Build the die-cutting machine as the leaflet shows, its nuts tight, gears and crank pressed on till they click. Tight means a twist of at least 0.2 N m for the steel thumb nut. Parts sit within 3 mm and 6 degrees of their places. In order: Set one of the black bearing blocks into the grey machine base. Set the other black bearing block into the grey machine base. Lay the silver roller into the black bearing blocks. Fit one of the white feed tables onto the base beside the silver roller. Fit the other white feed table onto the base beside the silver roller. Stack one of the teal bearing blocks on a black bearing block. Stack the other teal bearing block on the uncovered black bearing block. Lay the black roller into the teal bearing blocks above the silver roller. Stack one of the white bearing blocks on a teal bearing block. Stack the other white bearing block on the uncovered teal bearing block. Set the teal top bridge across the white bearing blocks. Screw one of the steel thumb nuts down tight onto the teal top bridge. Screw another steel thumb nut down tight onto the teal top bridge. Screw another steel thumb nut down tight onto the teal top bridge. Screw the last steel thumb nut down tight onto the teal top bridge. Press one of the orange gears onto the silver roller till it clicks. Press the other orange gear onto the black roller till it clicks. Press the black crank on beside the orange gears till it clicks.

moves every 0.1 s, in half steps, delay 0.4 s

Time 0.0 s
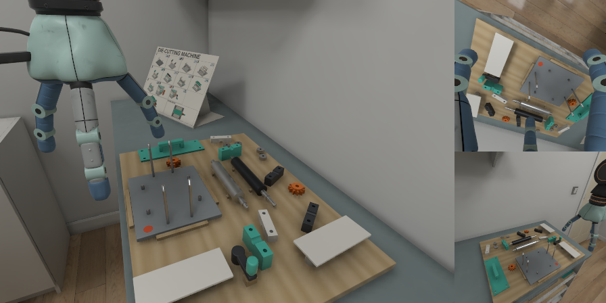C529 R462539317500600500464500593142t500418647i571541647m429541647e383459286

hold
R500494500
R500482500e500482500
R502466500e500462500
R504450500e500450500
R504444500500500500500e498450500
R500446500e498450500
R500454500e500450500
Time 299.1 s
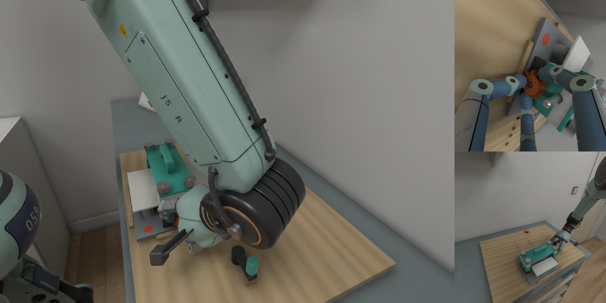C529 R482586335455569557483431571025t500485645i524507646m478505647e457477316

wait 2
R500500498
R503500494
R503500492
R503500492
R505500492
R505500492
R500500500m512498496
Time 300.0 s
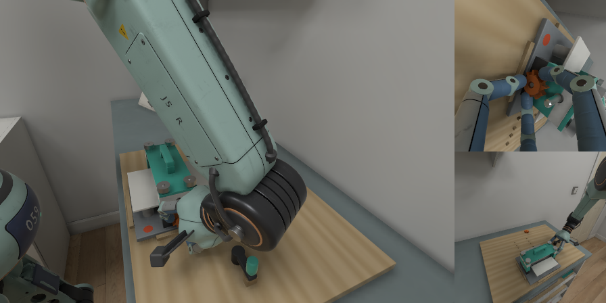C529 R482586334455569557483431571026t500485645i524508647m478506647e457477316

hold
hold
hold
hold
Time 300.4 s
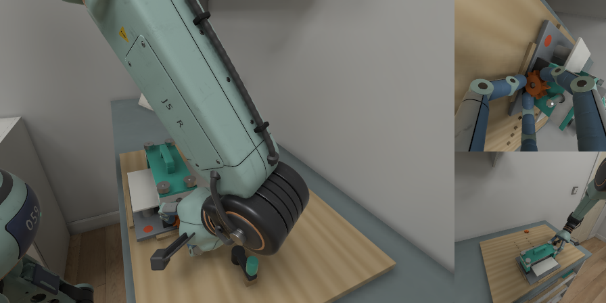C529 R482587333455569557483431571027t500485645i524510647m478508648e457478315

hold
R500498504
R497498506
hold
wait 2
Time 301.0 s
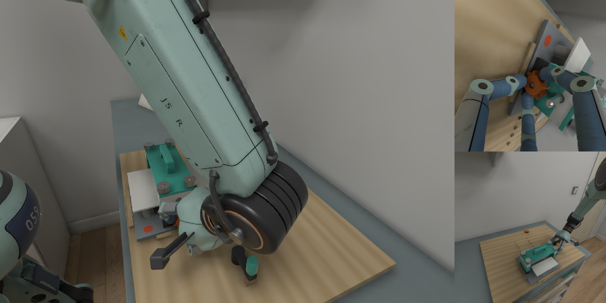C529 R482587334455569557483431571026t500485645i524509647m478508648e457477315

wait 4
R500500500i489497497m511497496
R500500498t500497501i492499498m508499497
R502500496t500489502i499503499m500504499
R505500494t500483502i505506499m493508499
R507498487t500484501i505507499m493508499
R508496479i505508499m493509499
R510494473t500496500i502506500m497506500
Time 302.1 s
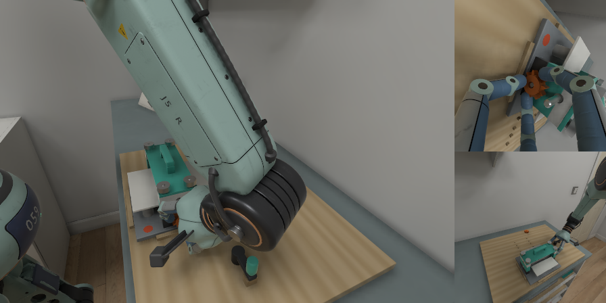C529 R482586334455569557483431571026t500485645i524508647m478506647e457477316

R512486473i501502500m499502500
R512470483498500500500
R512454499494496501500i499499500m501499500
R534456523475486508500
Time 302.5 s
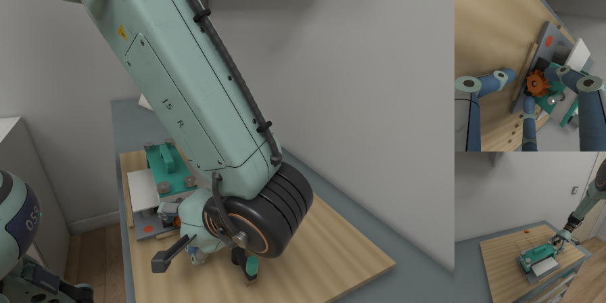C529 R483586332455569556483431571046t500468647i528514646m472513647e457478314

R562468546455478512500
R579486559441474509500
R581500562436474500500
R581508563434474492500
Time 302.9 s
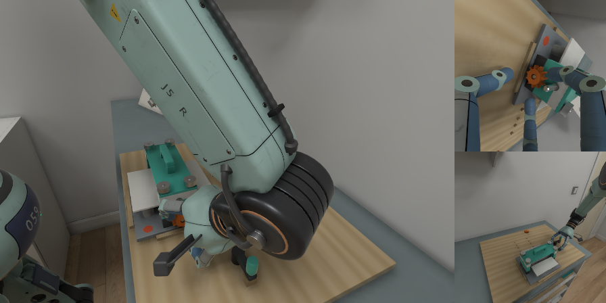C529 R486580328455570555482433572052t500466647i530517646m470517646e456476314

R581510563435476484500
R581512563436478474500
R579512559441480465500
R577512559446478457500
